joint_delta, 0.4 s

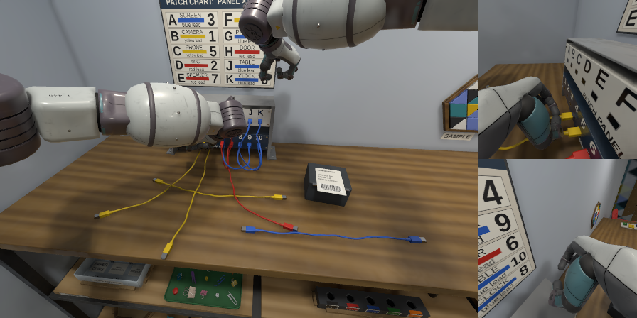R joints 155 27 -114 79 -111 87 -40, 977 -196 307, 53 9 -84, 17 -98 0, 14, tips 24 34 133, 26 83 135, 9 54 93. L joints 134 20 -108 87 -124 98 -16, 919 79 74, 55 -3 -84, -7 -100 -1, 0, tips 24 -47 134, 28 -66 136, 8 -55 93. Torso joints 288. Base. Head -5 34. Camera 264 -8 457, 83 -7 -56, -9 -100 0

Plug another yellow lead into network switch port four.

R499500500499500500499501t500499500i500501500m500500500 L498496499489499495495501t503478486i504521485m501500493 B500500500 E500500
